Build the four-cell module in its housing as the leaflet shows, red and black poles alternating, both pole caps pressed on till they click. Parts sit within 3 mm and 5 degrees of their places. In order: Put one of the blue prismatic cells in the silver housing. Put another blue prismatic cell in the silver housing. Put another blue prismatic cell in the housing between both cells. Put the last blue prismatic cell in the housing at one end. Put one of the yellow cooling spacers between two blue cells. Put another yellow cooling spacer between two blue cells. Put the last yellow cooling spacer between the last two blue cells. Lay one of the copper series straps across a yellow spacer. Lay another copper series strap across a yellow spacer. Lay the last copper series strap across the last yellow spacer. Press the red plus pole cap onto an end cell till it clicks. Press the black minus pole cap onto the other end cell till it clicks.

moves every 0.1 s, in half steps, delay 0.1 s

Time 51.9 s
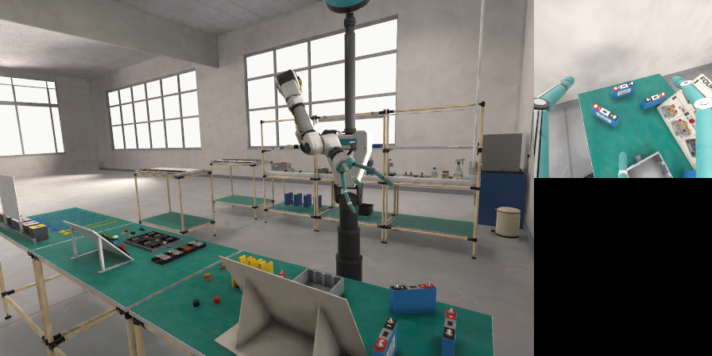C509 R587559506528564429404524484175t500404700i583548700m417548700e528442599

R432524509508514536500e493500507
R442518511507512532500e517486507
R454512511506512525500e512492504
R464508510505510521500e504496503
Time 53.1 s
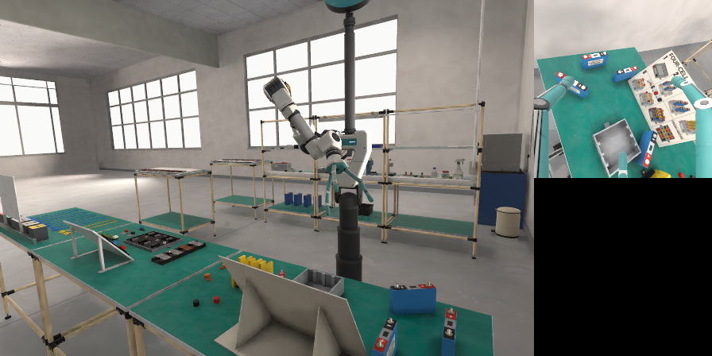C509 R570565509503573432400500496175t500404700i583548700m417548700e511453599

Re378652492
Re380684493
Re404672494
Re444614497
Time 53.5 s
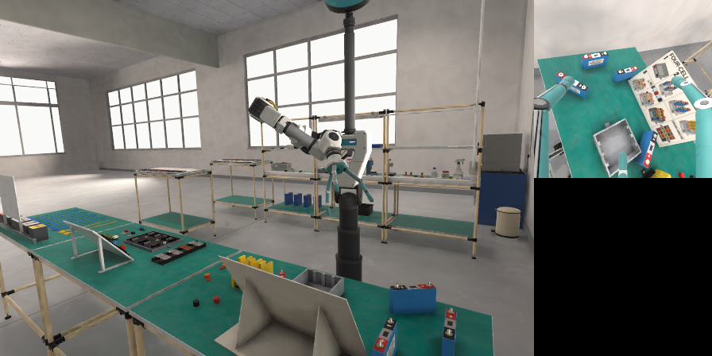C509 R570565509503573432400501496175t500404700i583548700m417548700e492479597

R502498500500500502500e476552500
hold
hold
hold
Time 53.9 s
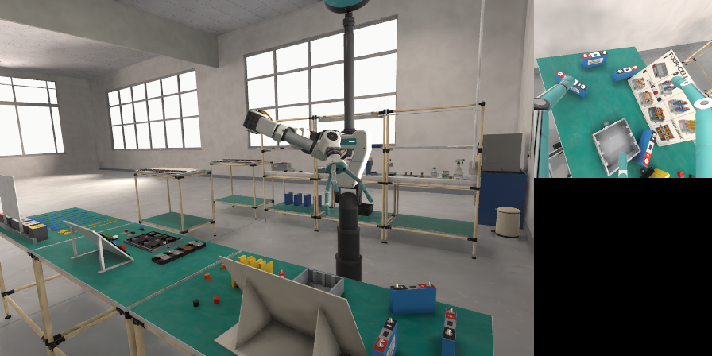C509 R570565509503573432400500496175t500404700i583548700m417548700e490485597

hold
Re499490506
R506496499498500498500
R511492496497498493500
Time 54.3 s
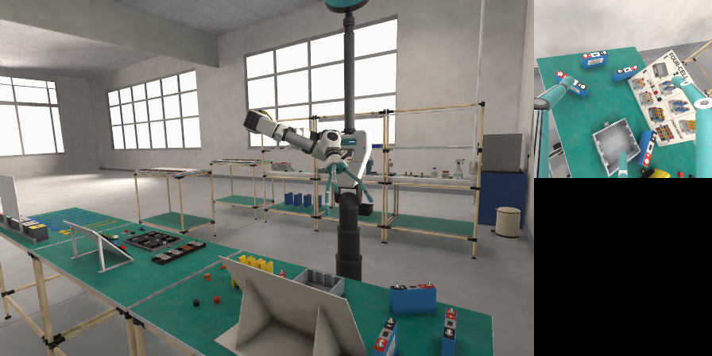C509 R570564509503573432400500496175t500404700i583548700m417548700e490484597

R517488493494498485500
R522480487493498479500
R527474484491496470500e466552525
R528464480485496465500e456564533
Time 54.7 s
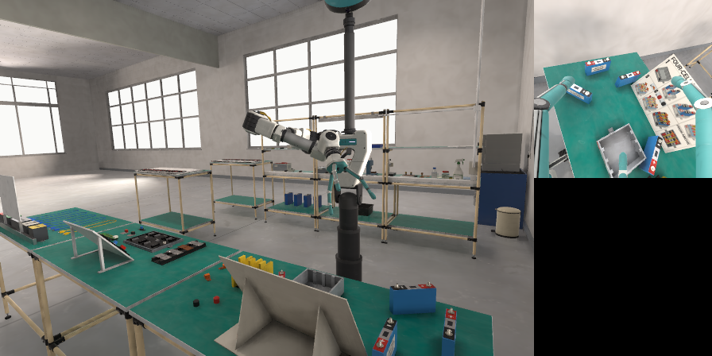C509 R573562507511570430401510494175t500404700i583548700m417548700e488487599

R524456480482496459500e451580543
R516446478479496454500e445592554
R504438478477496452500e447602562
R489434480474496451500
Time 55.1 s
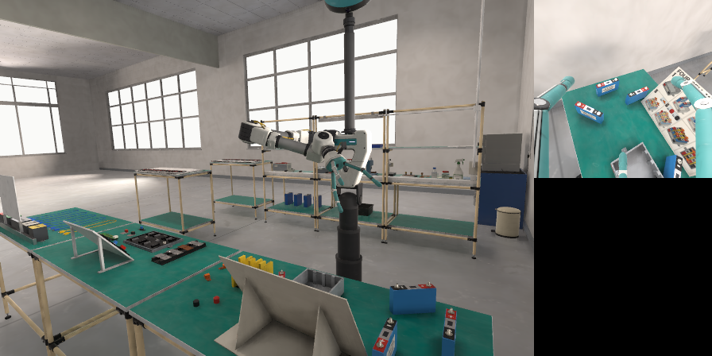C509 R577553503528558424406533490175t500404700i583548700m417548700e480500605

R472432485472498451500
R452432494469500452500
R433436503469500456500
R417446515468500462500
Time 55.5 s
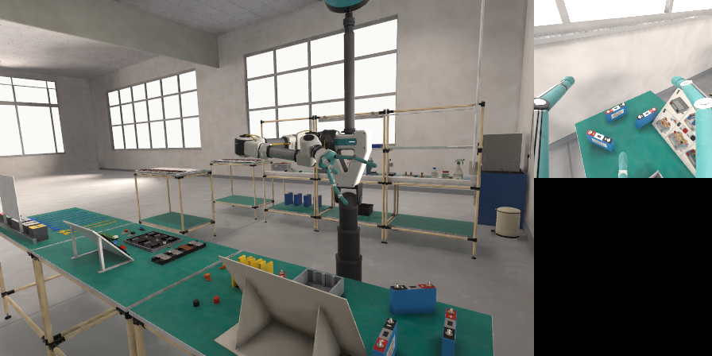C509 R571541500541536416418554483175t500404700i583548700m417548700e473517619

R402460527469502469500
R396476542469502477500
R394492556474502484500
R395510570479500493500
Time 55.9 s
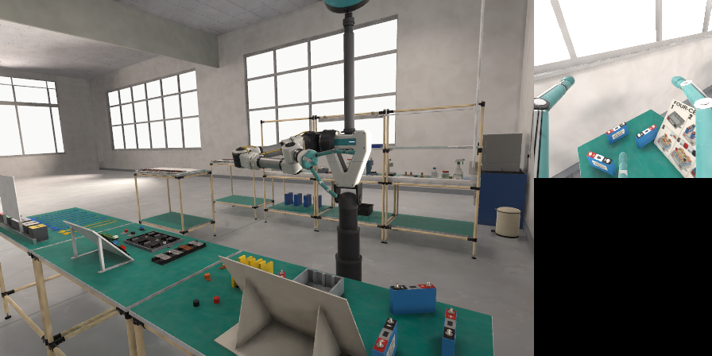C509 R555535506544516412426562474175t500404700i583548700m417548700e469532641

R402528581484498501500
R413546589489496508500
R423564597495492515500
R437576603503490521500e520488639
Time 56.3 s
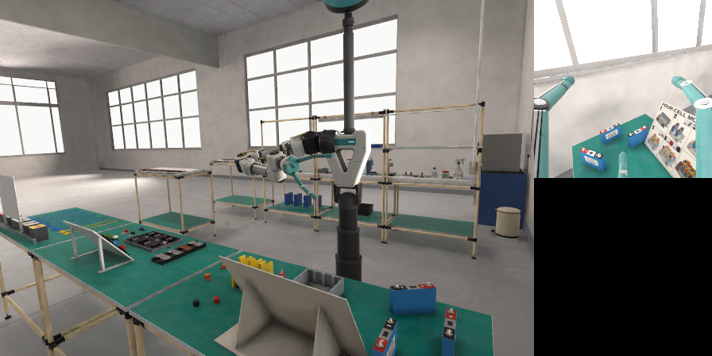C509 R539541519545511411425558469175t500404700i583548700m417548700e470538665

R446586607510488524500e524476629
R456594608516486527500e524464615
R464600610522484528500e525458605
R472600609526482529500e522446591
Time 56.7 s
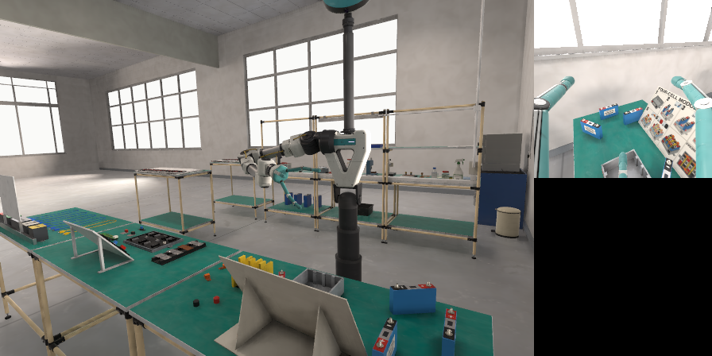C509 R531556537548523415420550467175t500404700i583548700m417548700e474533685

R476596608528482527500e522444577
R479590602530484525500e518438562
R482582596529484523500e518442550
R484572587527486521500
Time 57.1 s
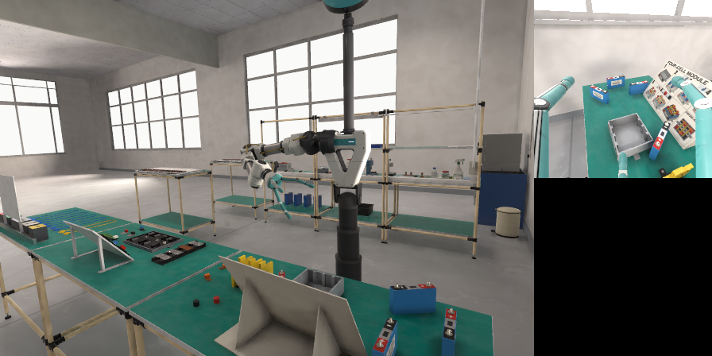C509 R527573555551542425416543467175t500404700i583548700m417548700e477524695

R488560575525486518500
R490546561522488516500
R492534547516492511500
R497522532511494508500
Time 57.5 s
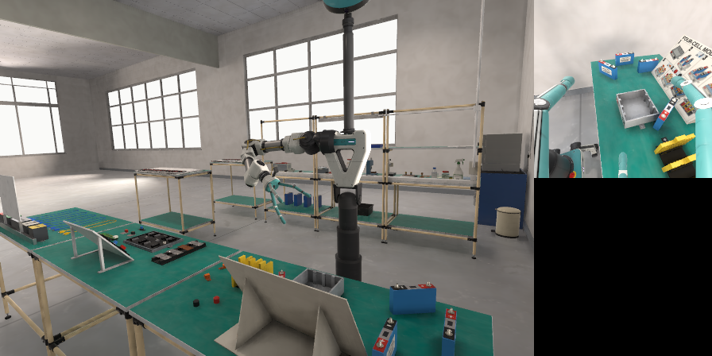C509 R524583567551556434414539467175t500404700i583548700m417548700e479518699

hold
hold
hold
hold
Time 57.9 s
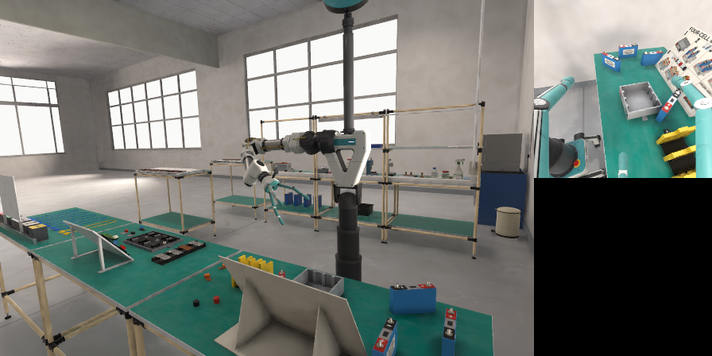C509 R524584569551558436414539467175t500404700i583548700m417548700e479517700

hold
hold
hold
R503496496
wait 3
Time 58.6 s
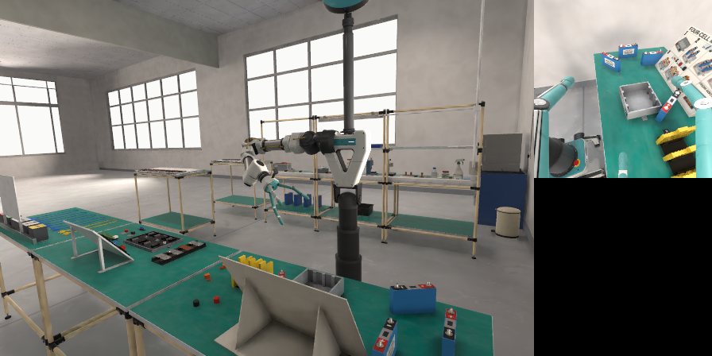C509 R524584569551558436414539466175t500404700i583548700m417548700e479517700

hold
R500508476499504504500t500505500i496498500m504498500
R494518448499506508500t500511500i491495500m509495500
R486534411498514514500t500512500i490494500m510494500e481588444
R480546385496520522500t500511500i491494500m510494500e480606424
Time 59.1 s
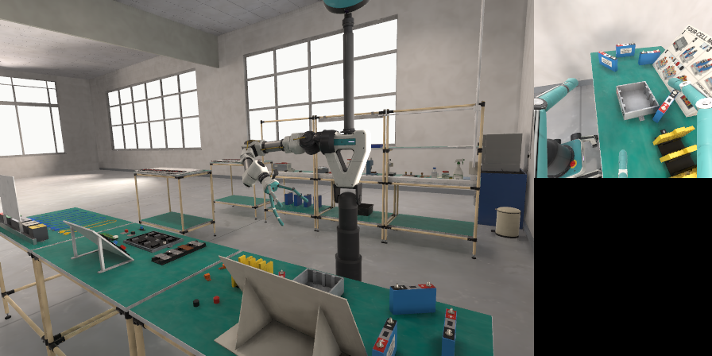C509 R522588560546559434411535470156t500416700i573542700m427542700e477524695

R479556367496528528500t500511500i490494500m510494500
R477560356495532532500t500511500i490495500m510495500
R477564352498534534500t500511500i490495500m510495500
R474566350504534535500t500511500i490495500m510494500
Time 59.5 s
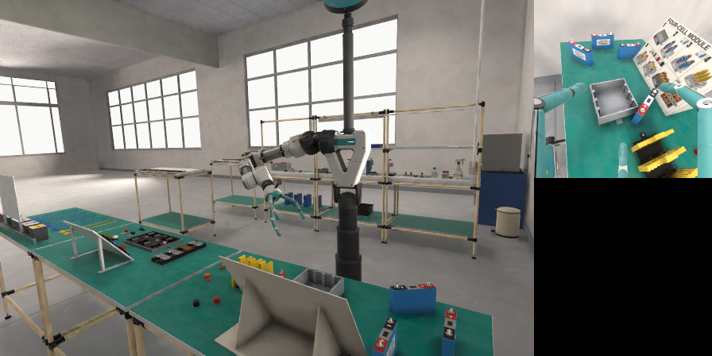C509 R517597540528563427404521482130t500429700i562536700m438536700e474542677

R472568348509534532500t500511500i491494500m509494500
R470570349514532529500t500511500i490494500m510494500
R472576358514528525500t500511500i490494500m510494500
R474578372515522521500t500511500i490494500m510494500
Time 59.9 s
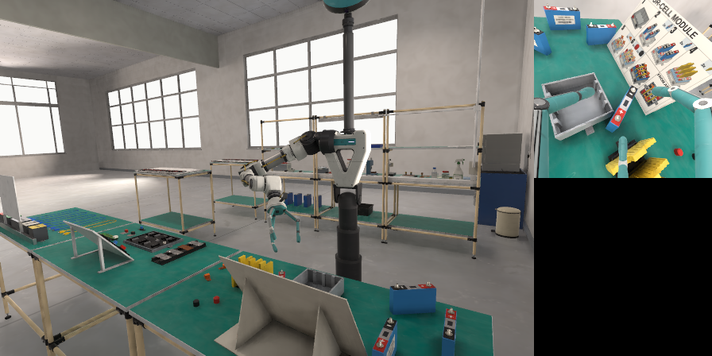C509 R511609516506570428400507499101t500443700i550529700m451528700e477557651

R481574404512516514500t500512500i490494500m510494500
R488566437t500512500i490494500m510494500
R493544468t500511500i490494500m510494500
Rt500507499i490495499m510495499
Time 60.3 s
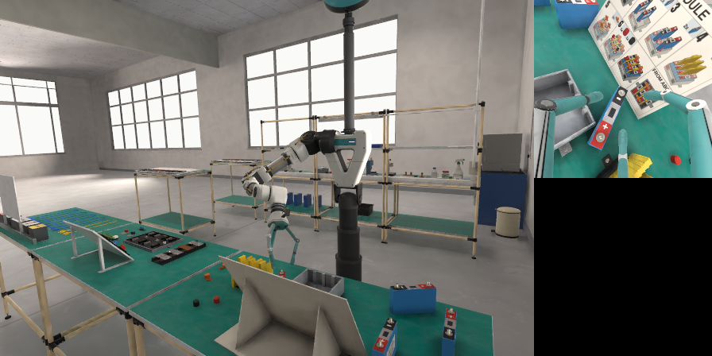C509 R507621502497573432400501506071t500459700i537521700m463521700e482563637

R500508498500502502500t500502500i499499500m501499500
Rt500501500i499500500m501500500
Rm499501500
hold
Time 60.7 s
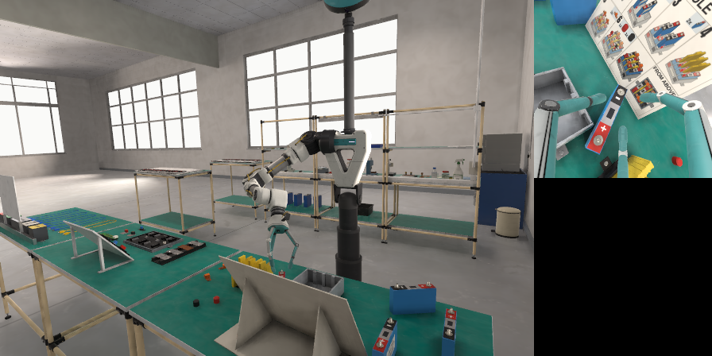C509 R507622502496573432400500506064t500462700i533520700m467519699e482564636

R504508501
R502530502500498502500
R502552502
R502564502
R504566503
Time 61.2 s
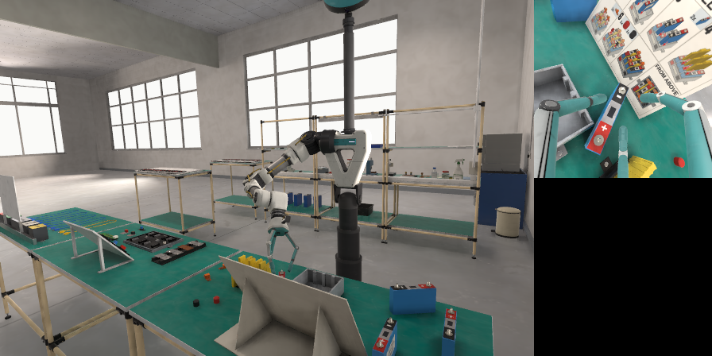C509 R507627502496573432400500506064t500462700i533520700m467520699e483566636

R504558501
R502550500t500506500i495497500m504497500
R502542502t500511500i490494500m509494500
R504530501t500512500i490494500m510494500
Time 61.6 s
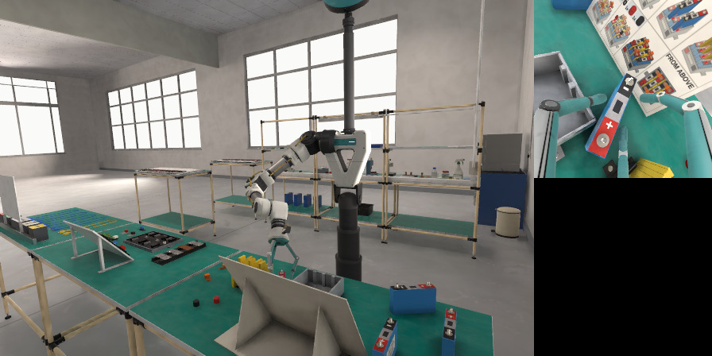C509 R507637502496573432400500506058t500465700i531518700m469518699e486569636

Rt500512500i489494500m510494500
Rt500499500i489494500m510494500
Rt500503499i497498499m503499499
R500500502t500514495i486491494m514492494
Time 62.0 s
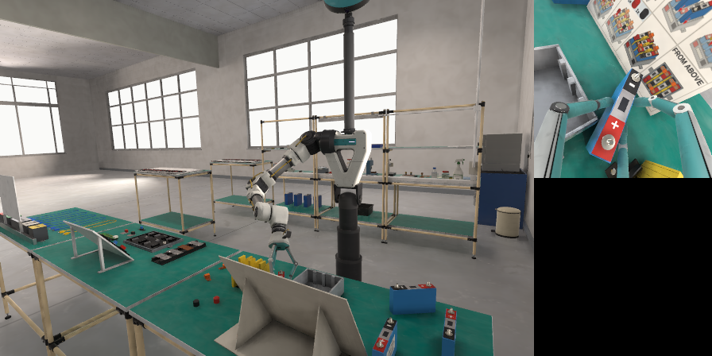C509 R507640502496573432400500506033t500472700i517511700m481511699e486570636

Rt500527491i475485487m525486488
R502498502t500531488i469481484m530482485
R502496502t500531489i478480488m521482489
R502492502t500534488i485479491m516480491
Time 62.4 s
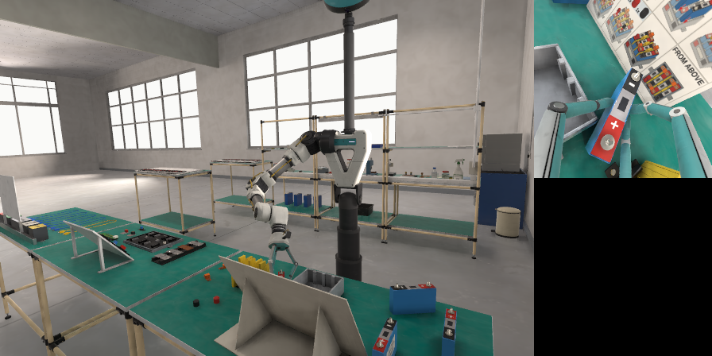C509 R507640502496573432400500505018t500476698i504510694m494510694e486570636

R502486502t500532489i486477491m515478491
R502480502
R502462502i487476490m515477490
R504440501
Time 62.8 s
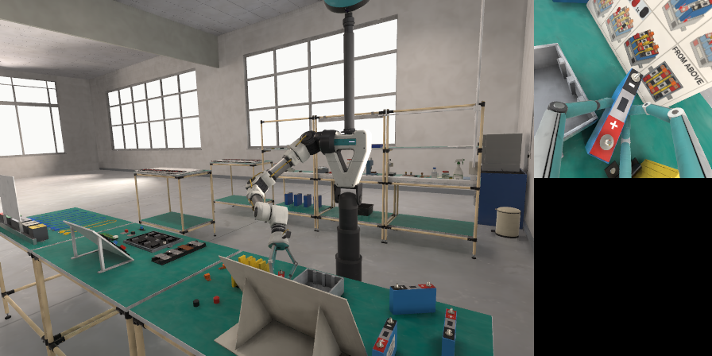C509 R506639503496574432400499506017t500475698i503509695m493509695e486569637

R504412499i490476491m515478490
R510390502
R538378504502510498500i491475492m514477491
R574380506504522499500
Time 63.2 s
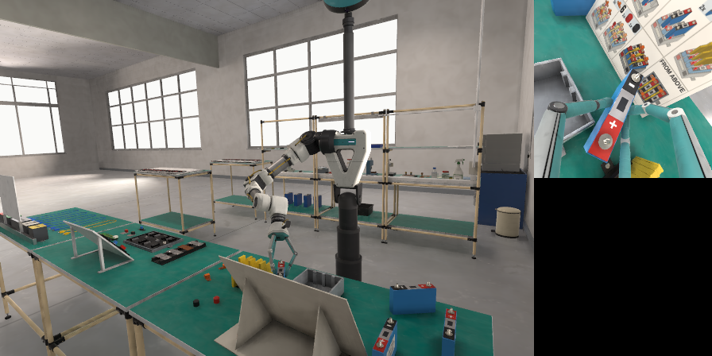C509 R507625502495573432400499507017t500475699i503509695m493509695e483565636

R614400508504538499500t500534488i493475492m512477491
R638420508504550501500
R653442509502558500500i494475492m511477491
R659458508500562502500e590528359
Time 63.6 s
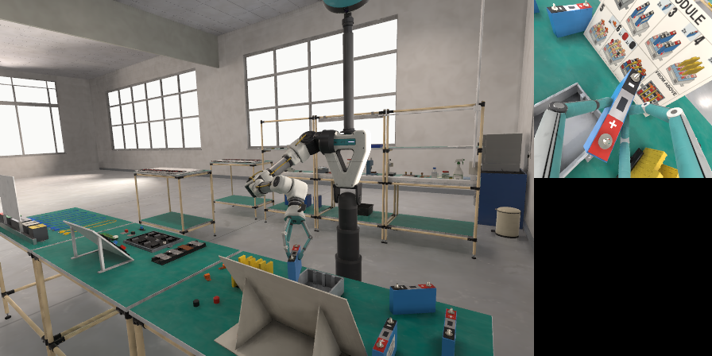C509 R525612504481575437404499529017t500475699i504508696m493508696e490569622

R662474510496560501500t500535487i495474492m510477491e590498346
R659488510493552503500e583464341
R626518510493538503500i497474493m509477492e563456374
R584546508e542462418
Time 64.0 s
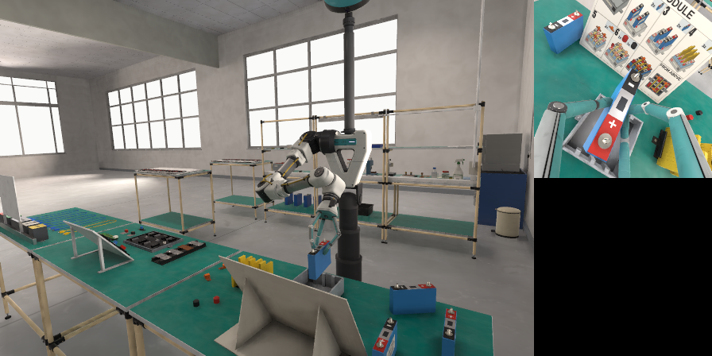C509 R549610505462574444417500556017t500474699i504508696m493507696e504567598

R541562509498510502500e517472458
R517560507i498475493m508476492e501478480
R505540505e498484489
Re497490495
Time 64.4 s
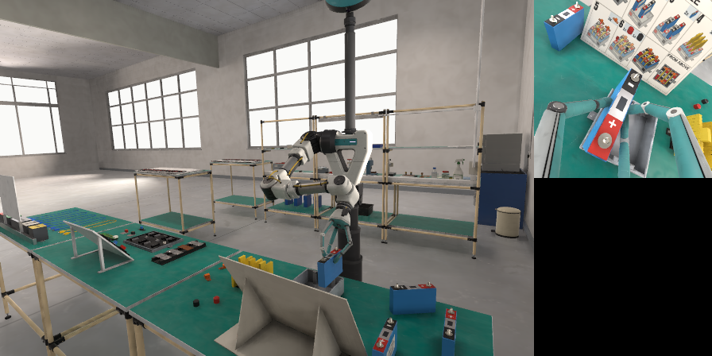C509 R553620506459573445420499559017t500474699i504508696m492507696e506563592

hold
hold
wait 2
Ri499475494
R504494503
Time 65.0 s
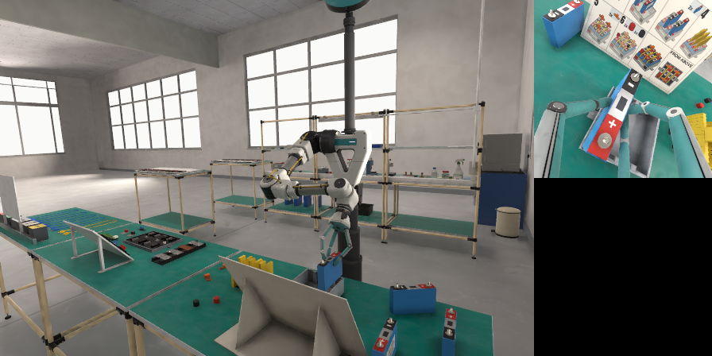C509 R553622506459573445419500559017t500474699i504507696m492507696e506562592

hold
hold
R504494503502498500500e495488495
R504494501504498501500e494478489
R504492499506496499500e492470485
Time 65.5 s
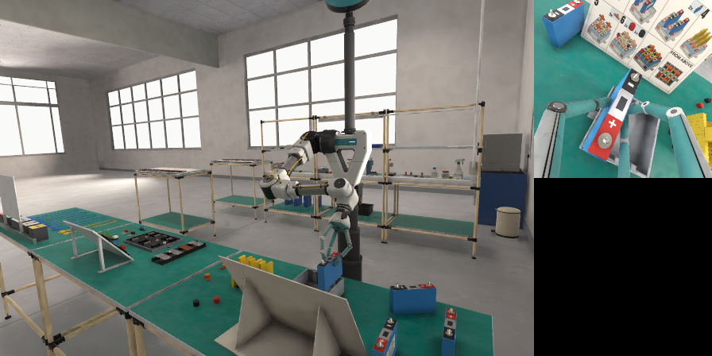C509 R553622506460573445419499559017t500474699i504507696m492507696e506561591

R504494499508496499500t500537486e495470483
R504498501e494472485
R504502503e496476487
R504506503e498478489
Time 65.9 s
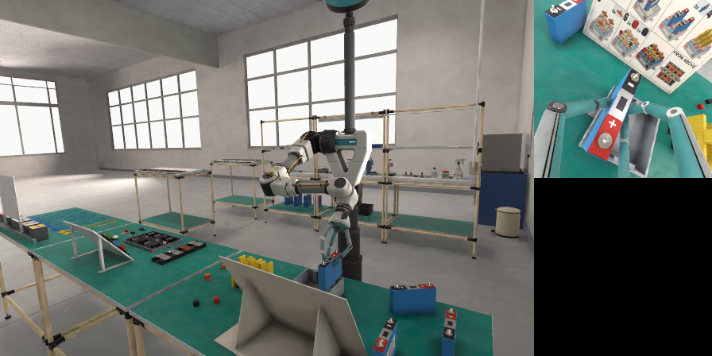C509 R553622506461575448418497557017t500474699i504507696m492507696e505557589

R504508501e497480491
R502510498e497482491
R500510498i500475494e498480489
R500508498e498480489
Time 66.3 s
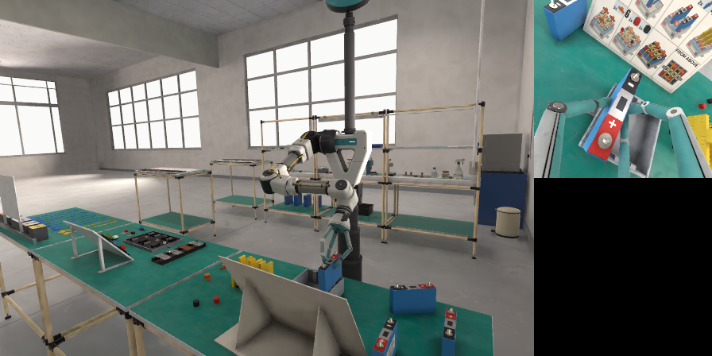C509 R553624506461575448418497557017t500474699i504507696m492507696e505554587

R500508498e500480490
R504508503495500503500e504484488
R507510507493500505500e506488489
R509508510493500505500e506494491
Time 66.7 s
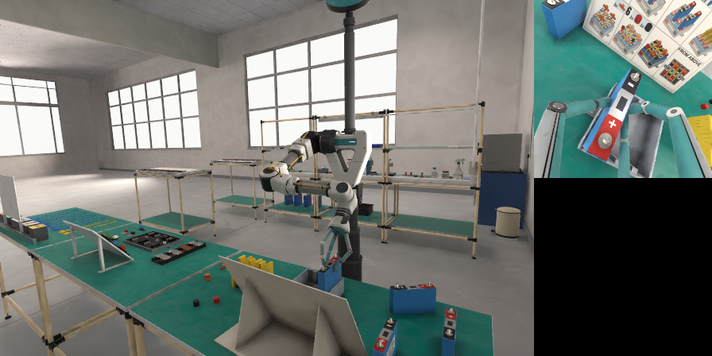C509 R553627505460575447418497557017t500474699i504507696m492507696e505551585

hold
R506496503498500502500
hold
Ri501476495m509476492
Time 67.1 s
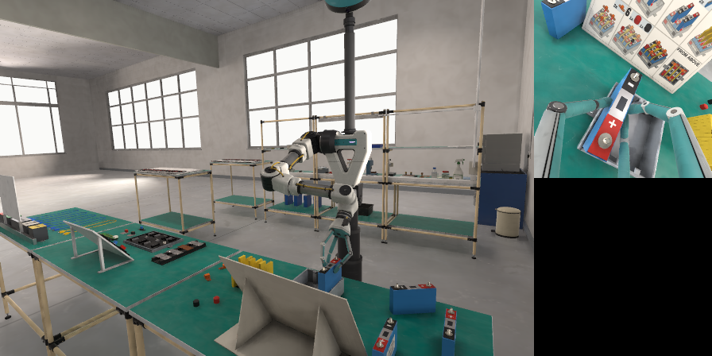C509 R553628506459573445418497557017t500474699i504507696m492507696e506551584

R504494503
hold
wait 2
R501494504
hold
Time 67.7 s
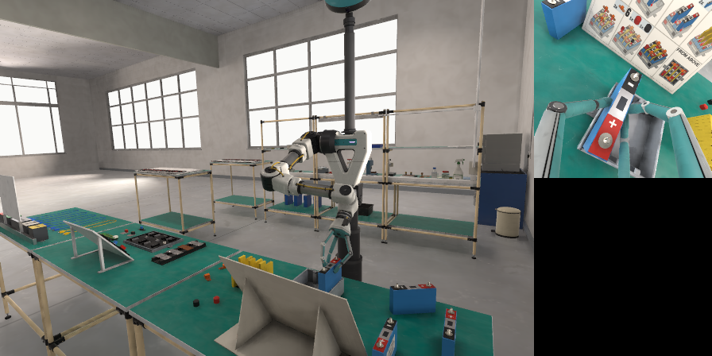C509 R553628506459573445418497557017t500474699i505507696m493507696e506551584

hold
R504494503
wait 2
R504518503e505496495
R504540503e510492487
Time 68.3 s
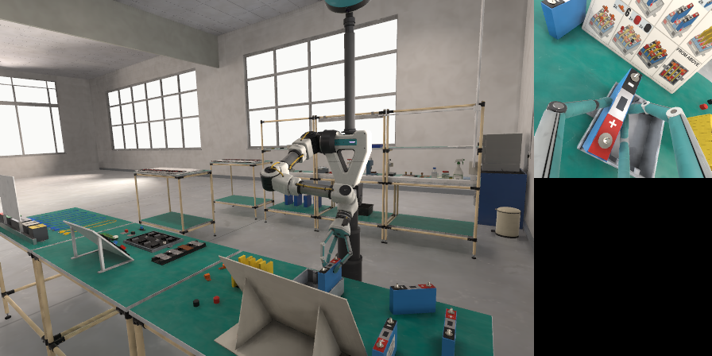C509 R553628506459573445418497557017t500474699i505507696m493507696e506551584

R504556503e517488481
R504558501t499529490i497487497m510488495e518486479
R502540500t500510497i500494499m502494498e515482480
R502520502t500499500i501500500m499500500e509478483
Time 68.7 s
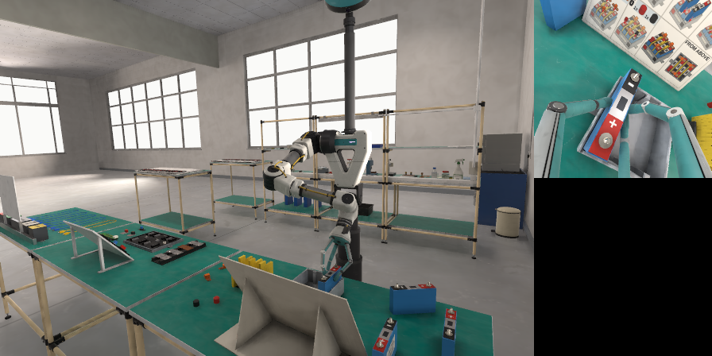C509 R553638506459573445418497557018t500474699i504508696m493508696e509549581

Rt500498500i502500500
Rt500499500m498500500
Rt500499500i503501500m498501500
Rt500496500i508503501m491504501
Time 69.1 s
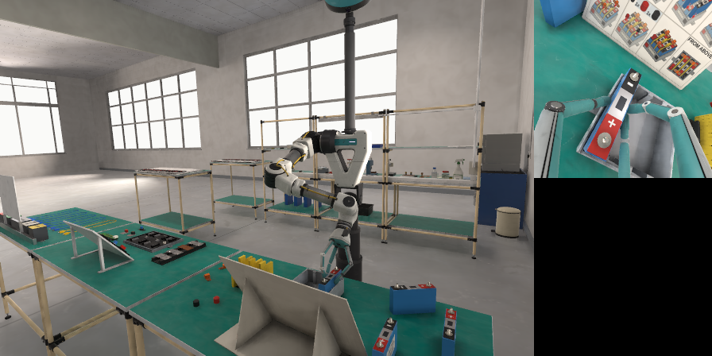C509 R553639506459572445418497557023t500470699i506509696m491508696e510547580

Rt500491500i518507502m484507502
Ri518506502m485506502
Rt500497500i513504502m490504502
Rt500503500i506502501m495502501
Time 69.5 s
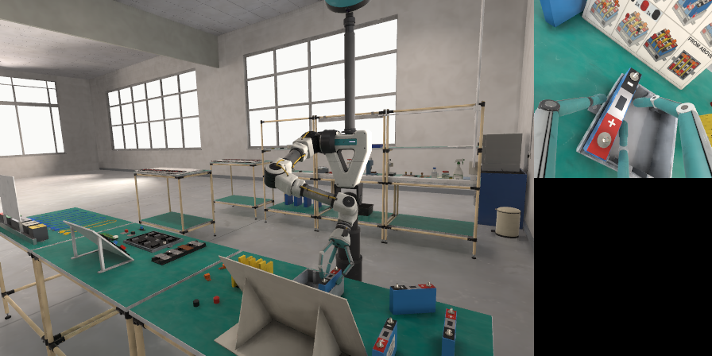C509 R553639506459573445418497557052t500462699i525515699m475515698e510547580

Rt500505500e501492496
Rt500505500
Re503486492
hold
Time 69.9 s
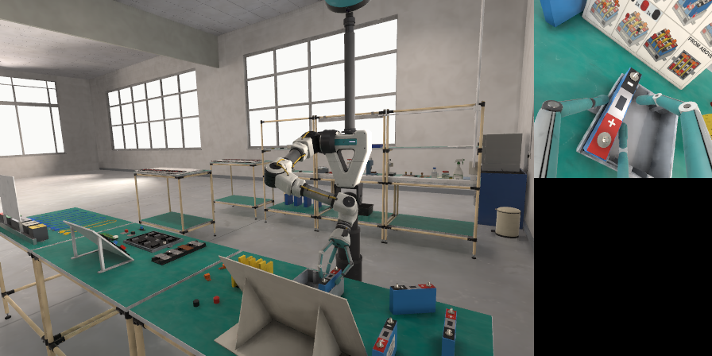C509 R553639506459573445418497557051t500467699i527516699m472516699e510546579

Ri501500500
hold
hold
R504478501
R504454501t500497500i503501500m497502500
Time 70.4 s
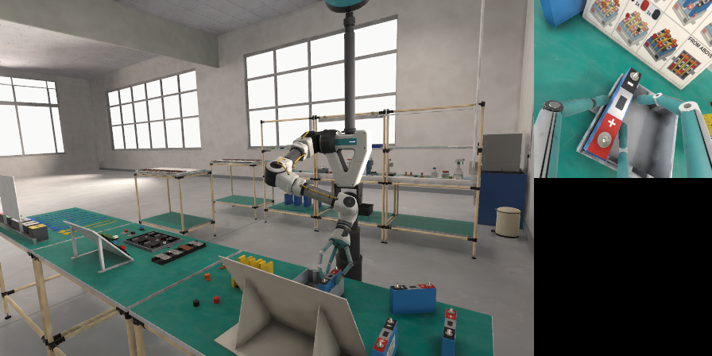C509 R553639506459573445418497557051t500468699i528516699m472516699e510545578

R502426502499498496500
R500408502496496489500
R495400503492490472500
R491400503489484458500
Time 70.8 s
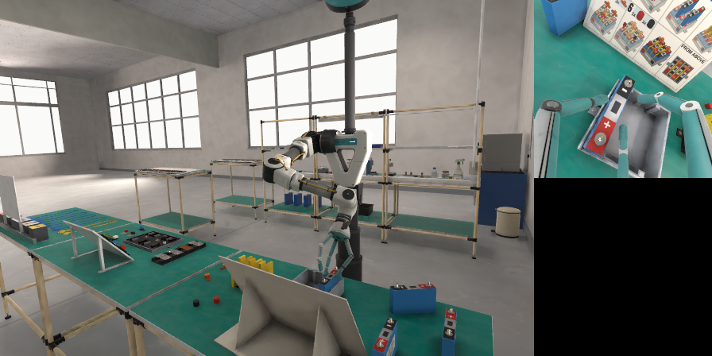C509 R553626506464574443417502555057t500465699i531517699m470518699e504538581

R489406504486482451500
R491414505486482451500
R495426505488486462500
R500440502490490474500
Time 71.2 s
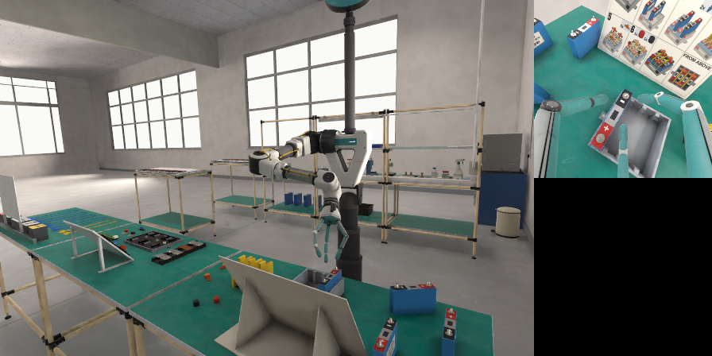C509 R553612506489575435416528547057t500465699i531517699m470518699e487531596

R504460501494494485500
R504478499497496493500
R504490499
hold
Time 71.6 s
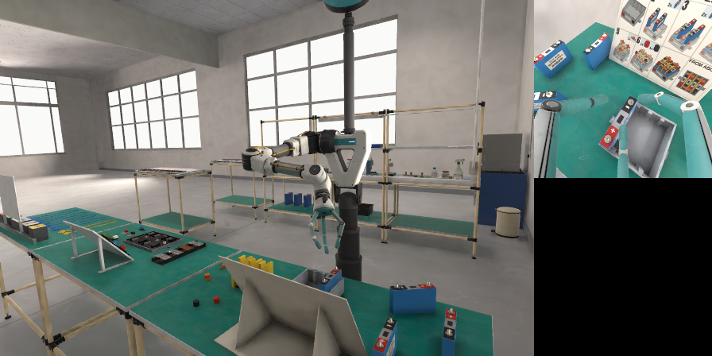C509 R553607506496574433417534543057t500465699i531517699m470518699e484529600

hold
hold
B501503504
B505511514
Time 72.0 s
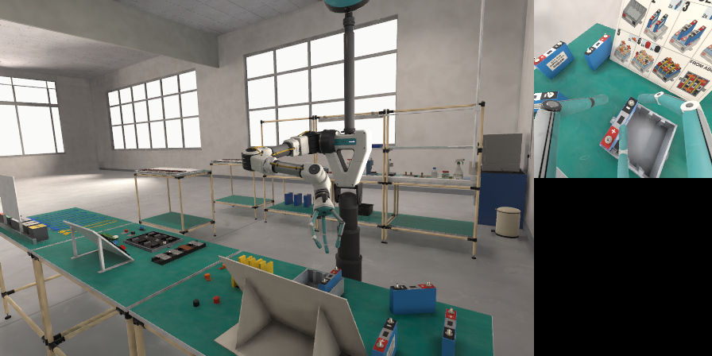C509 R554607505497574433416535542057t500465699i531517699m470518699e484529599

B510523529
B514536544
B518547558
B521554568
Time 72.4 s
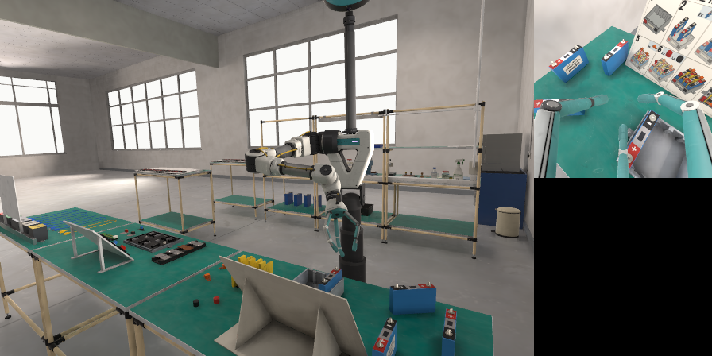C509 R575607489504574433412535533057t500465699i531517699m470518699e498529572

B523558573
B523560575
B522558574
B520553569
